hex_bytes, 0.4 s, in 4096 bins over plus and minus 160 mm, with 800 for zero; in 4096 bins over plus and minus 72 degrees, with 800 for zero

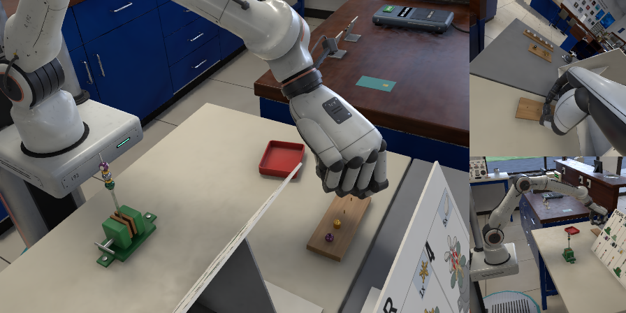R 153 513 544, 2 100 -3, 65 -3 -76, 0, tips 25 51 155, 26 78 157, 9 64 89, -14 61 80, -31 60 72. Camera 579, -5 61 79, 100 8 0

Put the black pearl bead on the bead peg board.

8077FA9A2800800800FFF800800800800800800800800800800800800800800800
